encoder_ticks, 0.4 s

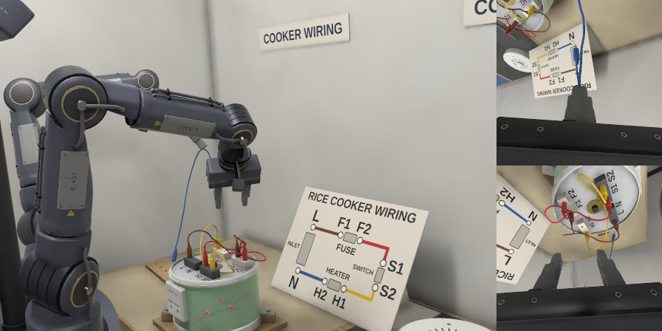R joints -38 12 -36 96 24 67 -83, 446 -110 321, 12 57 -81, -98 22 1, 49. L joints 21 0 34 91 -6 56 -15, 485 177 417, 53 -32 -78, 43 90 -8, 0. Torso joints 507. Base. Camera 17 -1198 606, 40 90 -17, 91 -41 -7
1611,2190,1639,3143,2318,2810,1102,49,2284,2048,2430,3089,1983,2690,1872,0,507,0,0,2048

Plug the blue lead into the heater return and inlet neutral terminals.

1554,2152,1643,3184,2272,2749,1222,49,2222,2093,2468,2875,1998,2861,1822,0,507,0,0,2048
